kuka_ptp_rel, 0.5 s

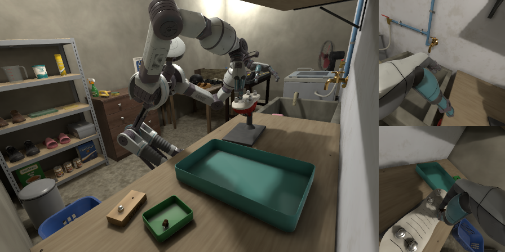R joints 1 146 47 115 110 -101 150, 631 -234 222, 1 0 -100, -3 -100 0, 0, tips 22 43 152, 24 74 154, 8 54 87. L joints 81 33 -6 113 55 -89 61, 797 209 221, 19 -71 -68, -97 -23 -3, 119, tips 21 13 152, 30 -130 154, 6 -130 154. Torso joints 288. Camera 648 -1240 467, -27 89 -37, 96 25 -8

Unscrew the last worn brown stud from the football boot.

R: PTP_REL {A1 2.48, A2 -15.34, A3 3.61, A4 12.10, A5 -22.50, A6 16.22, A7 -43.76}
R: GRIP(0.0)
R: SET_thumb({thumb_x -0.1, thumb_y 1.7, thumb_z -0.8})
R: SET_middle({middle_x -0.4, middle_y 0.3, middle_z -6.1})
L: PTP_REL {A1 0.03, A2 -0.08, A3 -0.15, A4 -0.14, A5 -0.12, A6 0.05, A7 -0.04}
